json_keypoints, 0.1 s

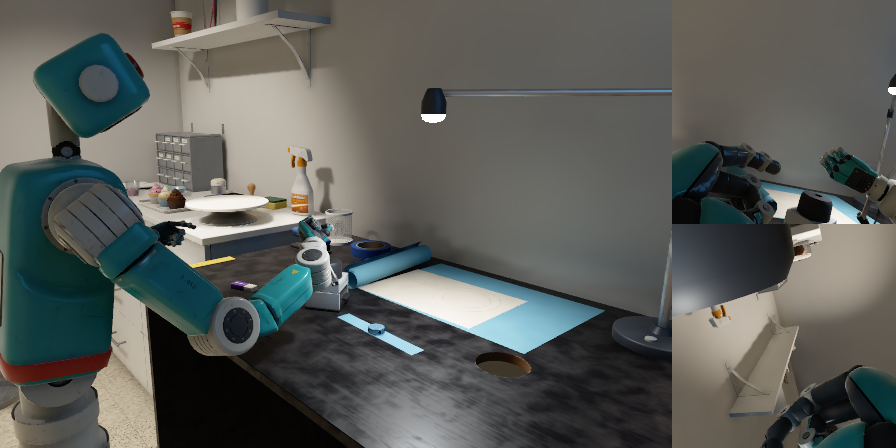R 505 -39 172, 89 21 40, -23 97 -1, 0, tips 11 24 72, 13 31 72, 4 29 45, -6 28 40, -14 27 37. L 269 132 147, 25 -96 -12, -90 -18 -40, 47, tips 10 8 80, 10 -69 80, 4 -29 51, -7 -27 44, -14 -26 41. Camera -120 -825 393, 62 75 -22, 77 -64 0
{"right": {"points": [397.4, -64.8, 124.1, 506.9, -49.1, 171.7, 502.4, -29.6, 171.5], "thumb": [10.7, 24.3, 71.8], "index": [12.8, 31.2, 72.1], "middle": [4.4, 28.8, 45.2], "ring": [-6.3, 27.6, 40.2], "little": [-14.1, 26.6, 36.9]}, "left": {"points": [239.2, 246.8, 161.4, 239.1, 125.3, 133.5, 299.6, 137.7, 160.4], "thumb": [10.0, 8.2, 79.8], "index": [10.1, -69.1, 80.2], "middle": [3.9, -29.0, 50.7], "ring": [-7.1, -26.8, 44.0], "little": [-14.5, -25.7, 41.2]}}

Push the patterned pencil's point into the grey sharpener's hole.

{"right": {"points": [391.9, -65.8, 126.7, 501.5, -50.4, 174.3, 496.8, -30.4, 174.1], "thumb": [11.2, 22.8, 72.3], "index": [12.3, 34.2, 72.5], "middle": [4.3, 28.9, 45.0], "ring": [-6.3, 27.6, 40.7], "little": [-13.9, 26.6, 37.1]}, "left": {"points": [244.0, 245.9, 163.7, 247.1, 125.7, 134.3, 301.8, 136.6, 158.4], "thumb": [10.0, 1.7, 75.8], "index": [10.1, -61.5, 74.7], "middle": [4.2, -28.9, 49.5], "ring": [-6.9, -26.8, 43.5], "little": [-13.4, -25.6, 38.9]}}
